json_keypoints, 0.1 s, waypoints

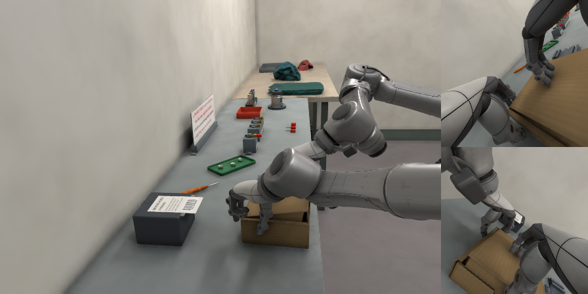R 648 60 90, 18 4 -98, 98 9 18, 69, tips 9 -9 133, 26 76 135, 4 77 136, -11 78 131. L 732 142 54, 14 -14 -98, -83 53 -19, 53, tips 13 -16 134, 26 -85 135, 7 -86 135, -11 -43 71. Base. Camera 577 869 509, 27 -91 -33, -96 -26 -7
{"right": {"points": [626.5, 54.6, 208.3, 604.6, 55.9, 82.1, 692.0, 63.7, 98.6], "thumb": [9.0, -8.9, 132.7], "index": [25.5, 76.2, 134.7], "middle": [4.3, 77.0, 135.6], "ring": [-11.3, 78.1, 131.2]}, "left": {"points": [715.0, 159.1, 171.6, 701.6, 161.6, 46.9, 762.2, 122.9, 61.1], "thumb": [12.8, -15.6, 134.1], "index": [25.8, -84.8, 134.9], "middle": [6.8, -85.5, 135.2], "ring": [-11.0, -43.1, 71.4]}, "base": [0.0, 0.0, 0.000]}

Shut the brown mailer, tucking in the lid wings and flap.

{"right": {"points": [624.1, 55.7, 206.4, 603.5, 56.4, 81.2, 684.3, 63.6, 95.0], "thumb": [9.8, -5.3, 132.9], "index": [24.5, 77.2, 135.7], "middle": [5.1, 68.9, 132.8], "ring": [-11.3, 78.0, 131.0]}, "left": {"points": [712.3, 159.6, 171.5, 701.3, 161.1, 46.9, 759.6, 123.6, 61.4], "thumb": [13.3, -15.6, 134.1], "index": [25.8, -80.2, 135.0], "middle": [6.8, -85.6, 135.2], "ring": [-11.1, -43.1, 71.5]}, "base": [-0.8, -0.2, 0.000]}
